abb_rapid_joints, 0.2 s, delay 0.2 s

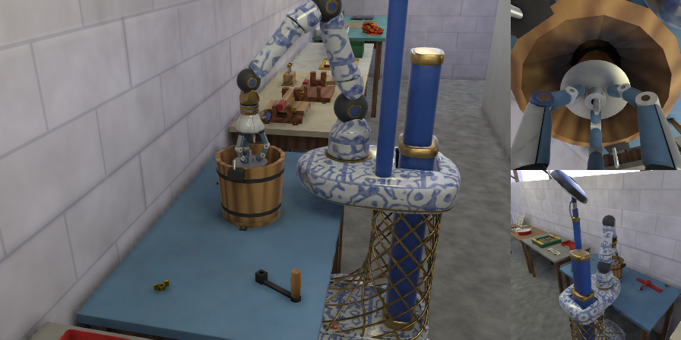R joints -18 11 13 125 -3 44 -91, 364 174 210, 0 1 -100, -56 83 0, 40, tips 0 -28 147, 24 14 146, -24 14 146. Torso joints 523. Base. Camera -32 1632 814, 23 -89 -40, -97 -24 -2
MoveAbsJ [-17.5,10.7,13.1,125.4,-3.2,43.8,-91.2], vmax, fine, tool0;
g_MoveTo 39.7;
Set_thumb [0.0,-27.7,146.5];
Set_index [23.7,14.3,146.4];
Set_middle [-24.4,14.0,146.3];
Set_torso [523.1];
Set_base [0.0,0.0,0.0];

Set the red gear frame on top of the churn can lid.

MoveAbsJ [-17.0,8.2,13.4,124.0,-2.3,47.6,-92.2], vmax, fine, tool0;
g_MoveTo 45.1;
Set_thumb [0.0,-31.4,146.4];
Set_index [27.4,15.3,146.5];
Set_middle [-27.6,16.1,146.3];
